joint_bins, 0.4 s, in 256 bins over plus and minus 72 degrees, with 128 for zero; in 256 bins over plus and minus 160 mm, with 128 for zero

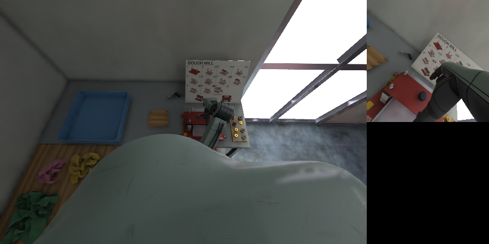R joints 50 3 120 20 -90 -26, 441 -293 974, 1 1 -100, 96 -29 1, 82, tips 19 -13 147, 20 125 148, 8 53 90, -13 48 80. Torso joints 739. Base. Camera 89 -22 1699, 43 -15 -89, -34 -94 0

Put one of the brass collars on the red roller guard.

133 135 129 125 123 136 122 128 140 128 128 115 129 128 128 128 128 128 128 128 128 128 128
